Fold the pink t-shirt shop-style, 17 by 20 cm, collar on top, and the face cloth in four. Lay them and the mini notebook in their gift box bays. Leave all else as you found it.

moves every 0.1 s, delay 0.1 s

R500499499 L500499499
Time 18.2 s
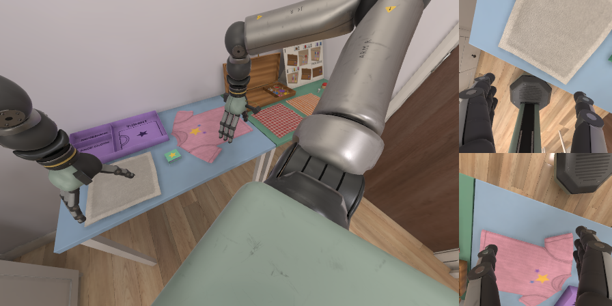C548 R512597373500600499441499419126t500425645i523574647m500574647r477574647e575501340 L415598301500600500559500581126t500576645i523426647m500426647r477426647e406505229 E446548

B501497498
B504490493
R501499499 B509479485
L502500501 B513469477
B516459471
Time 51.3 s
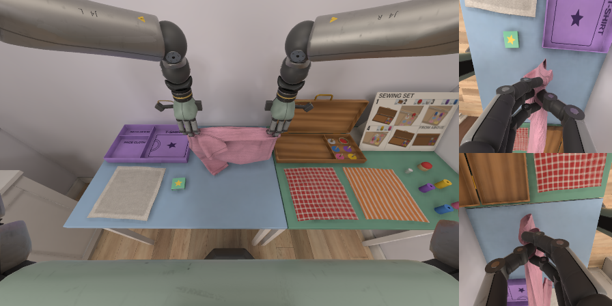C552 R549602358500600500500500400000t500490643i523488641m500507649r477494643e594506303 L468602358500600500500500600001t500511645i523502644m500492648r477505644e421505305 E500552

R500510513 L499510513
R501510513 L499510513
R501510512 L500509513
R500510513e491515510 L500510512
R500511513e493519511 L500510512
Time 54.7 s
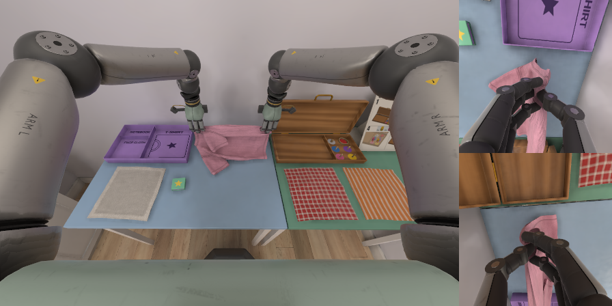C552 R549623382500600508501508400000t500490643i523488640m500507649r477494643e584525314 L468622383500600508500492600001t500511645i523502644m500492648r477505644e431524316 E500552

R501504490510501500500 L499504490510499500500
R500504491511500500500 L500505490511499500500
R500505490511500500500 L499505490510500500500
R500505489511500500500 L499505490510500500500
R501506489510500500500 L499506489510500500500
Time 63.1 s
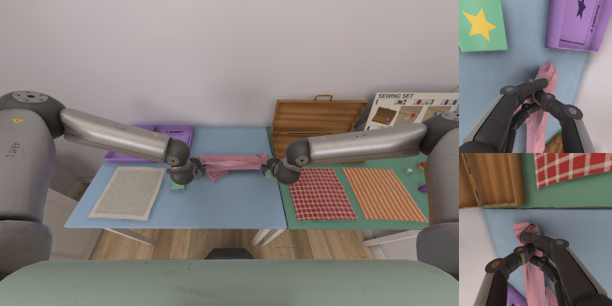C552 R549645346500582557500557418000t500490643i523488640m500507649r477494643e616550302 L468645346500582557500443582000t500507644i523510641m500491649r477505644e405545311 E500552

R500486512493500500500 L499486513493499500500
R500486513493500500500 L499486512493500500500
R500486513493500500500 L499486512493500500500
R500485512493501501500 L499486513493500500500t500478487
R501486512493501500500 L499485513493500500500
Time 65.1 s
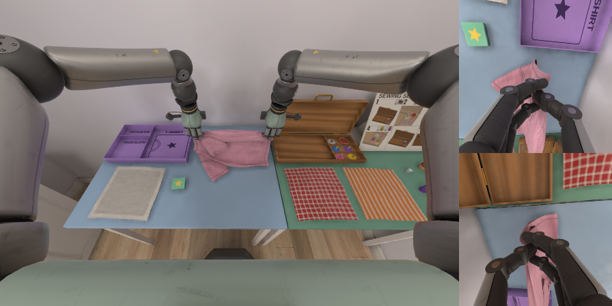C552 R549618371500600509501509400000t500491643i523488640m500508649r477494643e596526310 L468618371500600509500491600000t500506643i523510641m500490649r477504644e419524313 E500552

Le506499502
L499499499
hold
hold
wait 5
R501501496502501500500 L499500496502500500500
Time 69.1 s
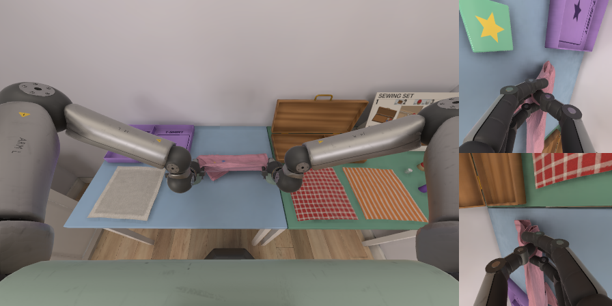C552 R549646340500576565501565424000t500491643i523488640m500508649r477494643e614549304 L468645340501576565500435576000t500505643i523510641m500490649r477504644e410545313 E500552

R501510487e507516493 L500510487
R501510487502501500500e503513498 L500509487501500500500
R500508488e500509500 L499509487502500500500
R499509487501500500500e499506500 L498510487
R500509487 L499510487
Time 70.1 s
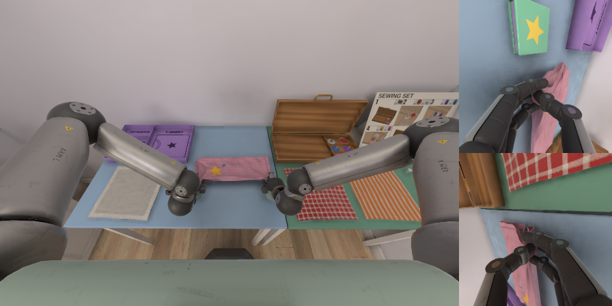C552 R549655329500574567501567426000t500491643i523488640m500508649r477494643e614557303 L468654329501574567500433574000t500505643i523510641m500490649r477504644e418557316 E500552

L499500497
hold
hold
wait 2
Rt500517491i500503501m500481491r500496498 Lt500483489i500498500m500520491r500505496
R500498499t500505496i500515504m500494495r500509501 Lt500496496i500486504m500507495r500493500
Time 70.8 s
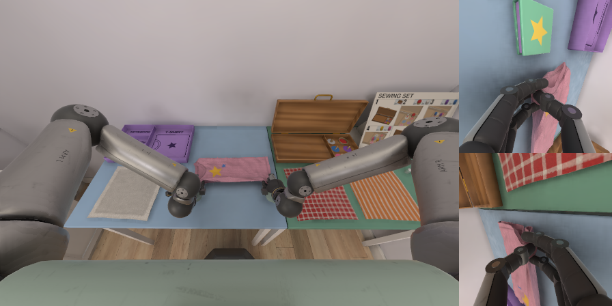C552 R549655328500574567500567426000t500491643i523488640m500508649r477494643e614557303 L468655328501574567500433574000t500505643i523510641m500490649r477504644e418557316 E500552

Rt500491501i500529506m500510498r500518502 L499499497t500512501i500473506m500493497r500479502
R500499498t500486502i500524504m500512498r500522502 Lt500519503i500477505m500488498r500482502
Rt500483503i500519503m500515498r500520502 Lt500521503i500479503m500488498r500480502
Rt500489502i500514501m500510499r500516501 Lt500514502i500485501r500486501
Rt500495501i500509501m500505500r500509501 Lt500506501i500491501m500497500r500492501
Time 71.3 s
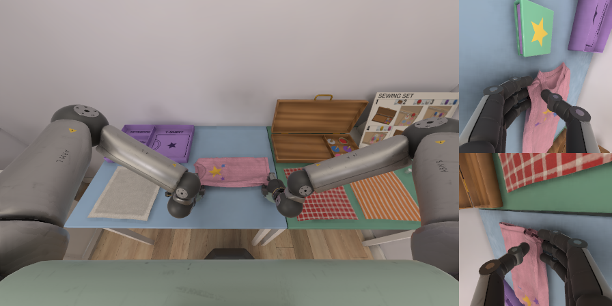C552 R549655328500574567500567426026t500477645i523516646m500521646r477518646e614557303 L468655328500574567500433574026t500523645i523482646m500478646r477481646e418557316 E500552

Rm500501500 Lt500501500i500496500r500497500
hold
L500498499
R499498499
hold
R499498499 L501498498
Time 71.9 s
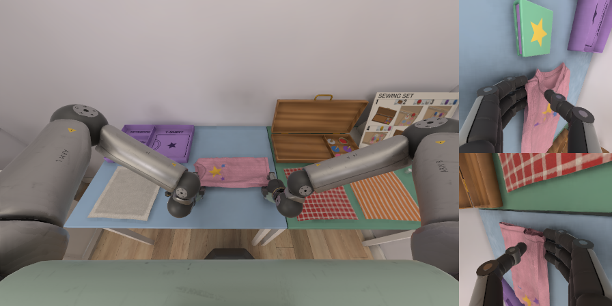C552 R549655328500574567500567426029t500476645i523522647m500522646r477522646e615557303 L468654328500574567499433574028t500524645i523478646m500478647r477478647e418557316 E500552

hold
R500498499
hold
hold
hold
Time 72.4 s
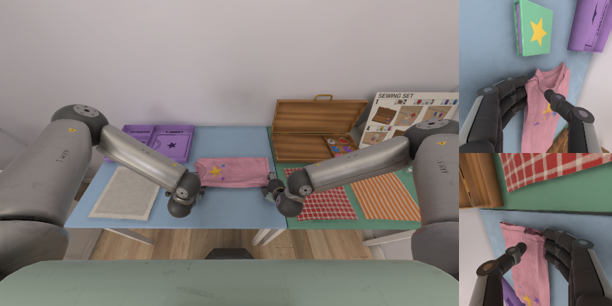C552 R549654328500574567500567426029t500476645i523522647m500522646r477522646e615557303 L468654328500574567499433574028t500524645i523478646m500478647r477478647e418557316 E500552

hold
L500498498
L501498498
hold
hold
L500499498
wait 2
R499498495 L500498495e508498502
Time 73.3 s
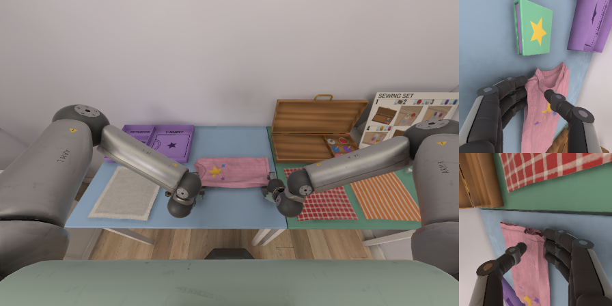C552 R549654328500574567500567426029t500476645i523522647m500522646r477522646e615557303 L468654328500574567500433574028t500524645i523478646m500478647r477478647e419557316 E500552

R499497492499500500500 L500497491499500500500e514496504
R500496489498500500500e507519491 L501495488498500501500e519492505
R500494487497500500500e504520491 L500494486497500501500e522486507
R499491485494500500500e498519496 L500491486494500500500e511475504
R499489486491500500500e492504505 L499489485490499500500
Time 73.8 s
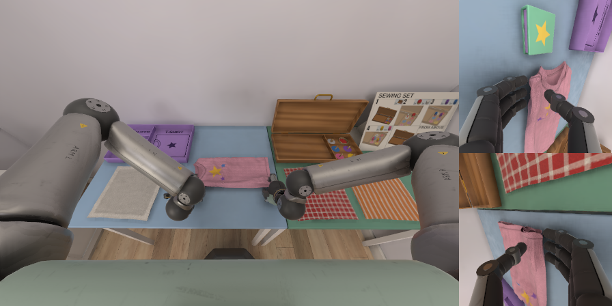C552 R549652323499577563500563423029t500476645i523522647m500522646r477522646e617567299 L468652323500577564500436577028t500524645i523478646m500478647r477478647e427551319 E500552

R499485489488500499500e491482511 L499486487487499500500
R499484491485501499500e495467511 L499485489485500500500
R499484493484501499500e500464507 L500484492484501500500
R499484496484500500500e504463502 L500484496484500500500
R500485499484500500500e503464500 L501484499484500500500
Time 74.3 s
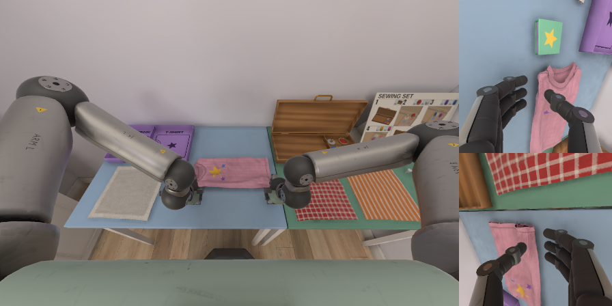C552 R549647318500589545500545411029t500476645i523522647m500522646r477522646e616557302 L468646318500589545500455589028t500524645i523478646m500478647r477478647e416541315 E500552

R500486500484500500500e501468500 L501485500484500499500
R499485501484500500500e500470499 L500486501484500499500
R499486502484500500500e499473499 L499487501484500500500
R499488501485499500500e497481500 L499488501486500500500
R499490501487500500500 L500490501487500500500
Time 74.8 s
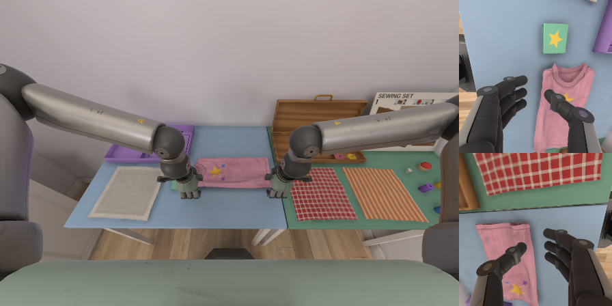C552 R549638318500599515500515401029t500476645i523522647m500522646r477522646e616537302 L468638318500599514500486599028t500524645i523478646m500478647r477478647e404531309 E500552

R500491501489500500500 L500492501489500500500
R500493500492500500500 L500494501492500500500
L500496500
R500498499499500500500
hold
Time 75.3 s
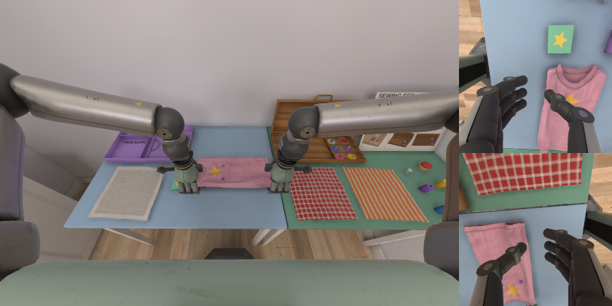C552 R549635318500600500500500400029t500476645i523522647m500522646r477522646e615535302 L468635318500600500500500600028t500524645i523478646m500478647r477478647e404530308 E500552

hold
hold
hold
L499500500
hold
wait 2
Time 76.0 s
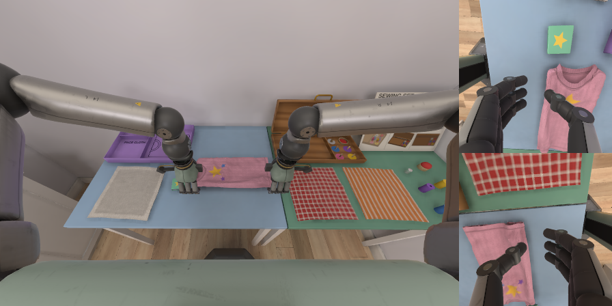C552 R549635318500600500500500400029t500476645i523522647m500522646r477522646e615535302 L468635318500600500500500600028t500524645i523478646m500478647r477478647e404530308 E500552

Le500506501
Le497514501
Le494522500
R499500499 L500500499e495525500
Rt500499500i500501500m500501500 Li500499500m500499500r500499500e496524500
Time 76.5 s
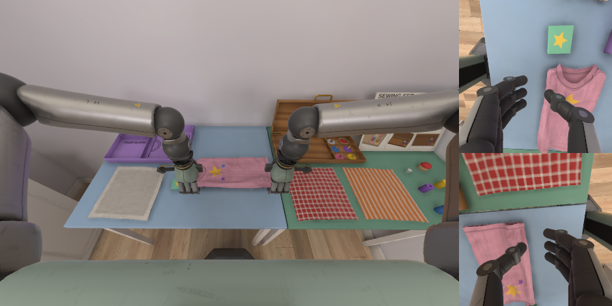C552 R549635318500600500500500400029t500476645i523522647m500522646r477522646e615536302 L468635318500600500500500600028t500524645i523478646m500478647r477478647e401538308 E500552

R498499500500502500500t500496500i500505500m500504500r500504500 L501499501500502500500t500504500i500496500m500496500r500496500
R496500500500505500500t500492500i500508500m500508500r500508500 L503499504500505500500t500507500i500492500m500492500r500492500
R494499500500508500500t500490500i500511500m500510500r500511500 L505499508500508500500t500511500i500490500m500490500r500490500
R492499500500511500500t500489500i500511500m500511500r500511500 L506500510500511500500t500511500i500489500m500489500r500489500
R490500501500513500500e491497506 L508500512500513500500
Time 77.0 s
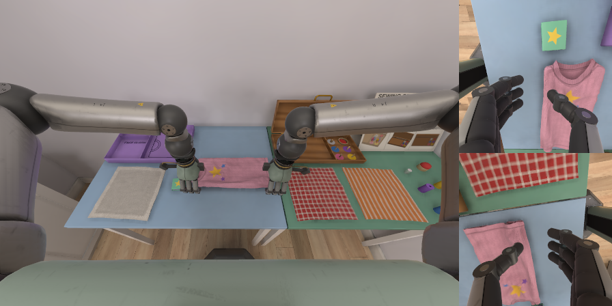C552 R547636319500600500489500401047t500468645i523532647m500532646r477532647e613536304 L470635322500600500511500599046t500532645i523469647m500469647r477469647e402541309 E500552

R488501501500515500500i500504500m500504500e485492508 L509500514500515500500
R487500501500516500500e486493508 L510500515501516500500t500503500
R487500501500515500500e487498508 L510500515501515500500
R487501501500515500500 L510501514500515500500
R487501502500515500500 L511501514500515500500
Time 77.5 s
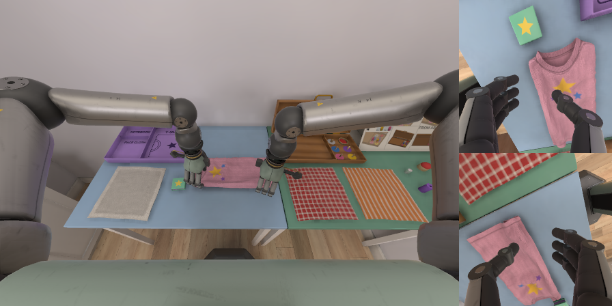C552 R540636320500600500462500408055t500463645i523535647m500535646r477536646e606534308 L475636330500600500539500592055t500537645i523464646m500464647r477465647e409540313 E500552

R487502502500515500500 L511502514500515500500
R487502502500516500500 L512502514501516500500
R486501503500516501500 L512501514501516500500
R486502502500515500500 L512501514500515500500e518497506
R487502502501515500500 L513501514500515499500e517495505
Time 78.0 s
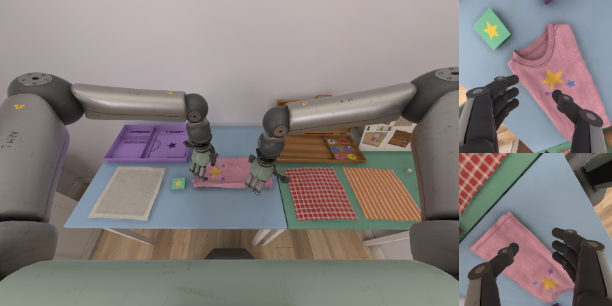C552 R533637322500600499436500423055t500463645i523535647m500535646r477536646e599536312 L482637338500600500564501577055t500537645i523464646m500464647r477465647e418539316 E500552

R486502503501515501500 L513502514500515499500e517497505
R486502503501515501500 L513502513499515500500e520502506
R486503503501516501500 L514503513499515500500e523503506
R486504504501515501500 L514505513499515500500
R486505504501515501500 L514505514499516500500
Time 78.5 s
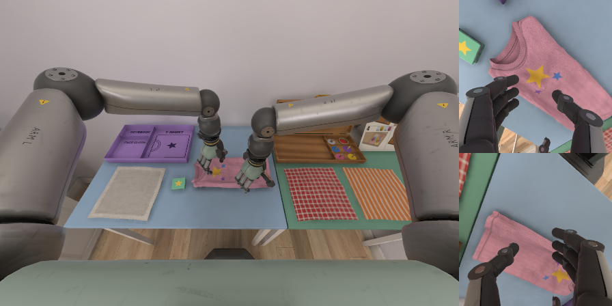C552 R525639324499600501417500444055t500463645i523535647m500535646r477536646e593539314 L489639346500600498583501556055t500537645i523464646m500464647r477465647e428539318 E500552

R485505504501515502500 L515504513499516500500
R485506504501515502500 L515505513499515500500
R485506504501515501500 L516506513499515500500
R485507504501515501500e486505505 L517507513499515500500
R484507505502515501500 L517507513499515500500
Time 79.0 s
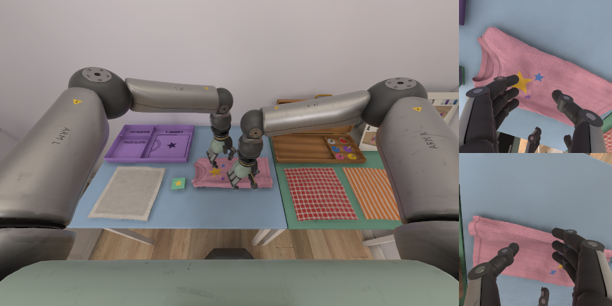C552 R517644327497600503405498470055t500463645i523535647m500535646r477536646e586544317 L498643354499600495596503530055t500537645i523464646m500464647r477465647e443540320 E500552

R484508505502516501500 L517507513499515500500
R485508504501515501500 L516508511499514500500
R486506504501513501500 L515506510499513500500
R488505504501510501500 L513505508500511500500
R491504503501508501500 L510504506500508500500e520512497
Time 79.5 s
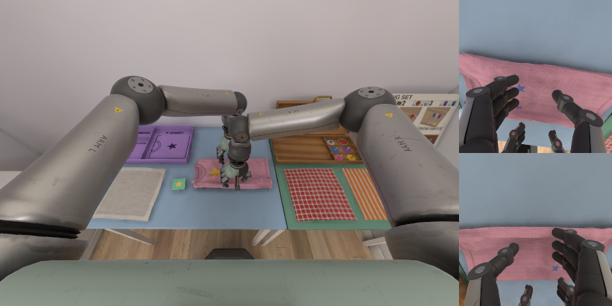C552 R509649330497600506400497495055t500463645i523535647m500535646r477536646e579549318 L506649360497600493600503505055t500537645i523464646m500464647r477465647e459544319 E500552

R494503501501505501500e495504501 L505503503500505500500
R498503499 L502503500
R499503499 L500503500
R500507499 L499507498e502512500
R500508499500500500500 L499508499
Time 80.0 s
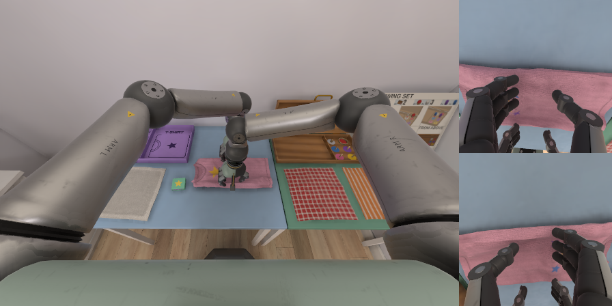C552 R508650330496600507400496499055t500463645i523535647m500535646r477536646e578550319 L508649361496600493600504500055t500537645i523464646m500464647r477465647e462546319 E500552

R500509499 L499509499
R499509499 L499508499
R500509499 L500508498
R500508499 L500508498
R500507499 L500507499
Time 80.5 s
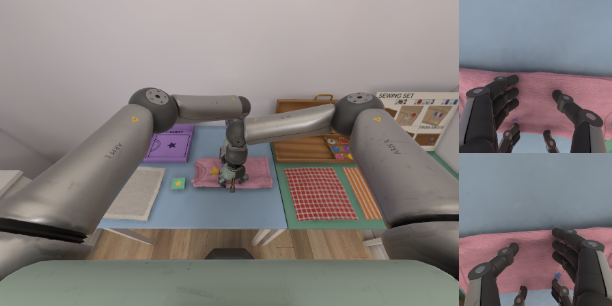C552 R508654330496600507400496499055t500463645i523535647m500535646r477536646e577552319 L508654361496600493600504500055t500537645i523464646m500464647r477465647e462549319 E500552

R499506499 L499506499
R499504499 L499505498
R500502499
hold
L500499499
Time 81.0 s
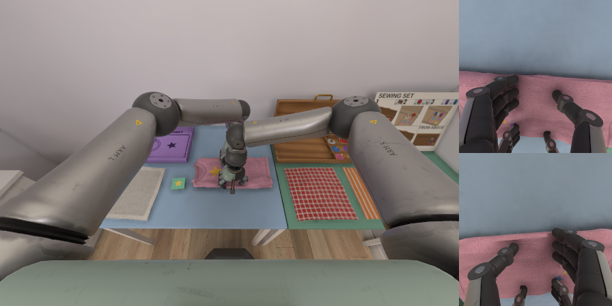C552 R508657330496600507400496500055t500462645i523535647m500535646r477536646e577554319 L508657361496600493600504500055t500537645i523464646m500464647r477464647e463551319 E500552

hold
hold
R500501499500500499500 L499501499500500499500
R500502499 L499502499
R499503499499500499500 L499502498501500498500e494508501
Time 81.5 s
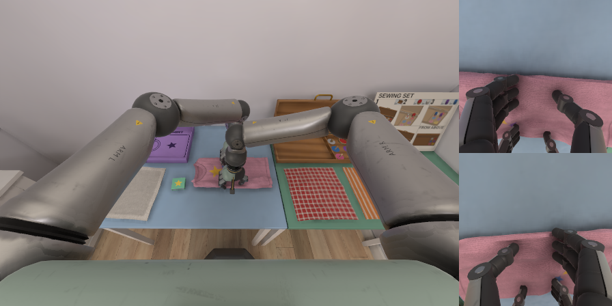C552 R508657330498600507400498500055t500463645i523535647m500535646r477536646e576554319 L508657361497600493600503500055t500537645i523464646m500464647r477464647e463552319 E500552

R500503499499500499500 L500502498e494510500
R500503499t500499500 L499502499
R500503499
Rm500501500
Rm500501501
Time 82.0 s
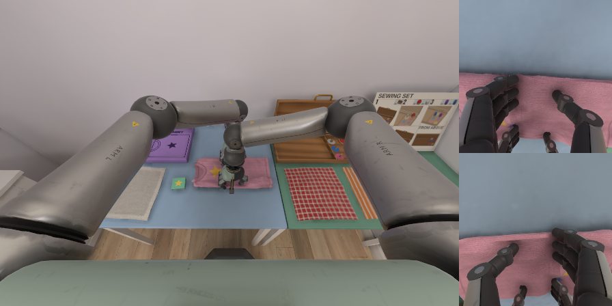C552 R508657331499600506400499500055t500462645i523535647m500535646r477536646e575555319 L508658362499600494600501500055t500537645i523464646m500464647r477464647e461554319 E500552

Rt500501500i500498500m500499500r500498500 Lt500498500i500502500m500502500r500502500
Rt500505500i500495500m500495500r500495500 Lt500495500i500505500m500505500r500505500
hold
Ri500495500r500495500 Lt500495500i500505500m500505500r500505500
Rt500505500i500495500m500496500r500495500 Lt500495500i500505500m500505500r500505500
Ri500495500m500496500r500495500 Lt500495500i500505500m500505500r500505500
Rt500505500i500495500m500496500r500495500 Lt500495500i500505500m500505500r500505500
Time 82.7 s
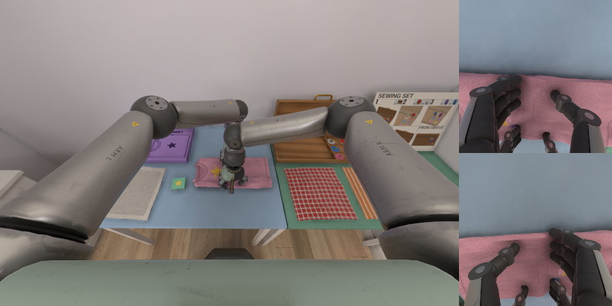C552 R508657331499600506400499500049t500465645i523530647m500532646r477531647e575555319 L508658362499600494600501500048t500534645i523469647m500469647r477469647e461554319 E500552

Ri500495500m500496500r500495500 Lt500495500i500505500m500505500r500505500
Rt500505500i500495500m500496500r500495500 Lt500494500i500505500m500505500r500505500
Ri500495500m500496500r500495500 Lt500494500i500505500m500505500r500505500
Rt500504500i500495500m500496500r500495500 Lt500494500i500505500m500505500r500505500
Rt500504500i500495500m500496500r500495500 Lt500494500i500505500m500505500r500505500
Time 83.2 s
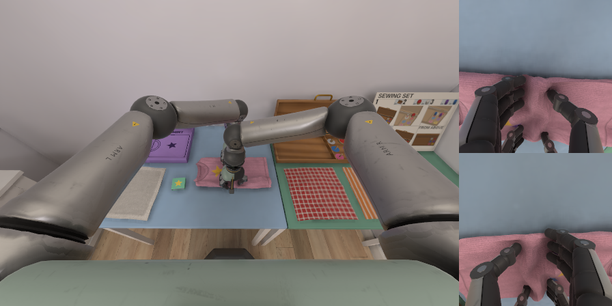C552 R508657331499600506400499500041t500468645i523522647m500526646r477524647e575555319 L508658362499600494600501500034t500528645i523477647m500476647r477475647e461554319 E500552

Rt500504500i500495500m500496500r500495500 Lt500494500i500505500m500505500r500505500
Ri500495500m500496501r500495500 Lt500494500i500505500m500505500r500505500
Rt500504500i500495500m500496501r500495500 Lt500494500i500505500m500505500r500505500
Ri500495500m500496501r500495500 Lt500494500i500505500m500505500r500505500
Rt500504500i500495500m500495500r500494500 Lt500494500i500505500m500505500r500505500
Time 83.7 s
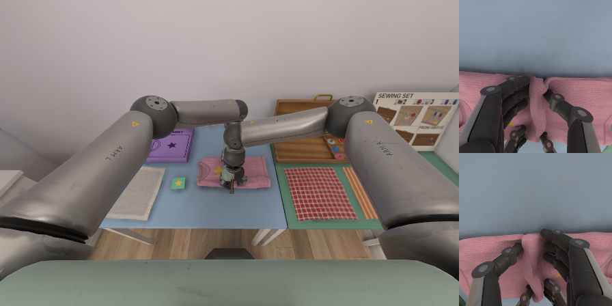C552 R508657331499600506400499500034t500470645i523516647m500521647r477518647e575555319 L508657362499600494600501500022t500521645i523483647m500482647r477482647e461554319 E500552

Rt500504500i500495500m500495500r500494500 Lt500494500i500505500m500505500r500505500
Rt500504500i500495500m500495500r500494500 Lt500494500i500505500m500505500r500505500
Rt500504500i500494500m500495500r500494500 Lt500494500i500505500m500505500r500505500
Rt500504500i500494500m500495500r500494499 Lt500494500i500505500m500505500r500506500
Rt500504500i500494500m500495500r500493499 Li500506500m500506500r500506500
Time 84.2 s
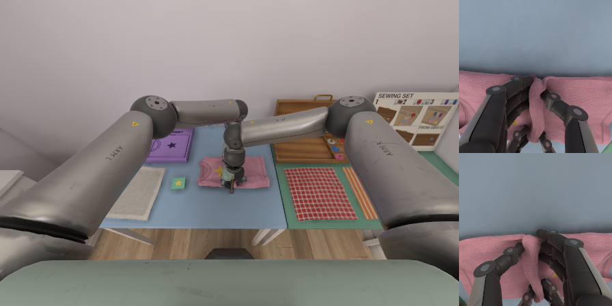C552 R508657331499600506400499500024t500473645i523509647m500515647r477511647e575555319 L508657362499600494600501500011t500516646i523489647m500487647r477488647e461554319 E500552

Rt500504500i500494499m500495500r500494499 Lt500499499i500506500m500506500r500506500
Rt500504500i500494499m500495500r500494499 Li500506499m500507499r500506499
Rt500504500i500495500m500495500r500495500 Li500507499m500503499r500507499
Rt500504500m500495500r500495500 Lr500507499
Rt500499500m500495500r500495500
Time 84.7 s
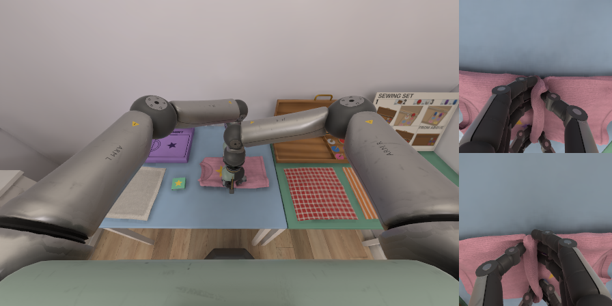C552 R508657331499600506400499500015t500476645i523501647m500509646r477504647e575555319 L508657362499600494600501500009t500517646i523496647m500490648r477494647e461554319 E500552

Rm500495500 Lt500492497i500503498m500505498r500503498
Rt500499500m500495500 Lt500482493i500507496m500511496r500508496
Rm500495500 Lt500474487i500512494m500515494r500512493
Rm500495500 Lt500473486i500512494m500516493r500513493
Rt500509497i500495497m500495497r500494497
Rt500519494i500490495m500491495r500489495
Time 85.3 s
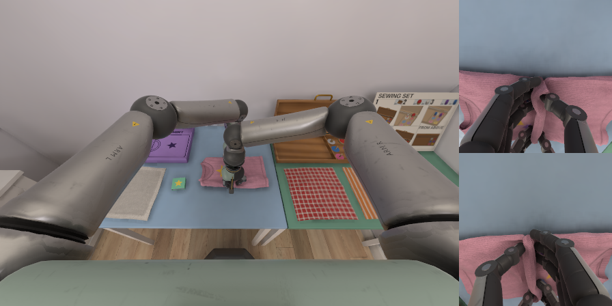C552 R508657331498600506400498500012t500475645i523500647m500504647r477501647e575554319 L508657362499600494600501500006t500514645i523501645m500490647r477498646e461554319 E500552

Rt500527489i500487493m500488493r500486493
Rt500523490
Rm500487494
Rt500521491
hold
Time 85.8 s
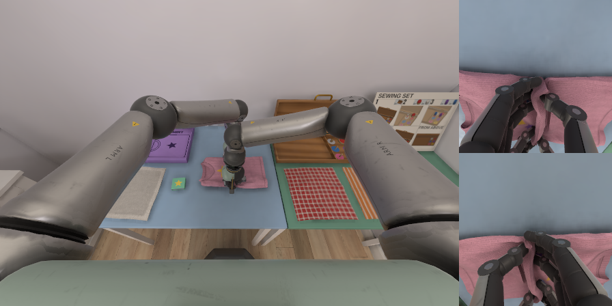C552 R508657331498600506400498499005t500481643i523491642m500504646r477495645e575555319 L508657362499600494600501500005t500514645i523501645m500490647r477498645e461554319 E500552

hold
R500499498 L499499498
R499496498 L498495498
R498492498500500499500 L498491499499500499500
R497488498501500499500m500485493 L497488499
R497486498i500499499 L496485498
R497485498501501500500t500519491m500484493 L496484499
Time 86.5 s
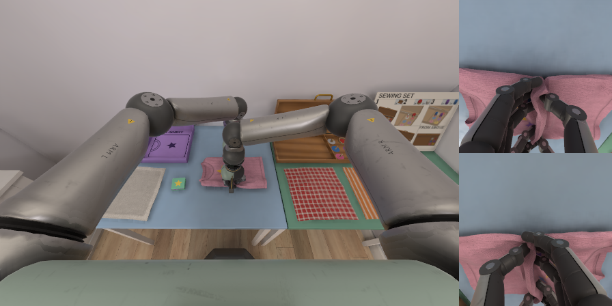C552 R507654330499600507400499499004t500483643i523487640m500505647r477495645e574552319 L507654361499600493600501500005t500513644i523503644m500490647r477499645e458550319 E500552

R496484498e496488501 L496484499499500499500
R496485499501500499500e493482502 L496485499
R495486499e491479501 L495485499499500500500
R495485498501500500500m500483492e493483500 L495485498499500500500
R494485498501500500500 L495485498e497488500
